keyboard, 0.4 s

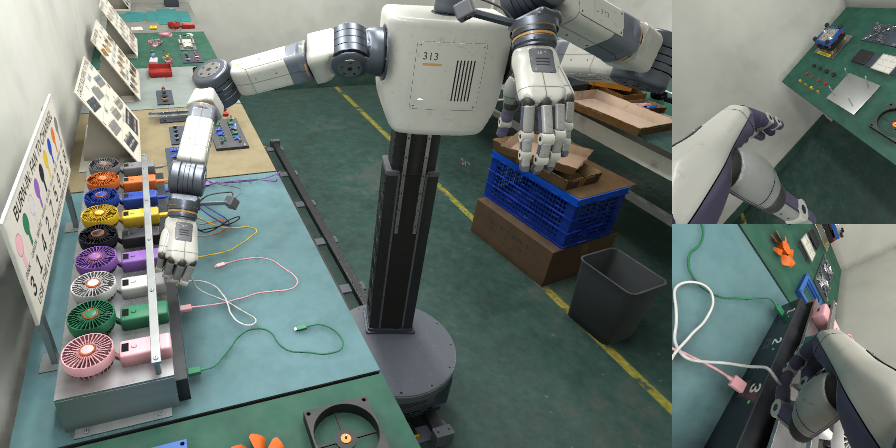R -303 698 834, -32 94 -11, 33 0 -95, 0, tips 18 39 106, 20 48 107, 7 45 63, -10 43 56, -22 42 51. L 278 293 691, 0 100 0, -4 0 100, 96, tips 15 12 123, 21 -106 124, 4 -106 125, -13 -107 122, -28 -104 102. Base. Camera 791, 3 54 84, 100 -5 0

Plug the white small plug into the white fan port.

R> d2 thumb 1 3 -2 index 1 -3 -3
